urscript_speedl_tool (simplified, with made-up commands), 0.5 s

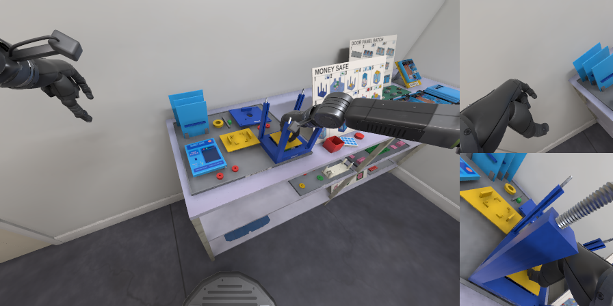R 225 402 469, 7 99 15, -42 -10 90, 16, tips 15 24 124, 15 66 125, 7 45 63, -10 43 56, -22 42 51. L -347 196 342, -9 97 24, 33 26 -91, 40, tips 15 -9 125, 15 -85 125, 6 -44 74, -10 -40 66, -21 -39 59. Base. Head 0 38. Camera 470, 0 73 68, 100 0 0

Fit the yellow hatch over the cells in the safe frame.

right: speedl(in_tool([0.002, 0.004, 0.011, 0.00, 0.02, 0.00]), a=5)
right: rq_move(253)
right: set_thumb([0.000, 0.000, 0.000])
right: set_index([0.000, 0.000, 0.000])
right: set_middle([0.000, 0.000, 0.000])
right: set_ring([0.000, 0.000, 0.000])
right: set_little([0.000, 0.000, 0.000])
left: speedl(in_tool([0.000, 0.000, 0.000, 0.00, 0.00, 0.00]), a=5)
left: rq_move(148)
left: set_thumb([0.000, 0.000, 0.000])
left: set_index([0.000, 0.000, 0.000])
left: set_middle([0.000, 0.000, 0.000])
left: set_ring([0.000, 0.000, 0.000])
left: set_little([0.000, 0.000, 0.000])
set_base([0.000, 0.000, 0.000])
set_head([0.00, 0.00])
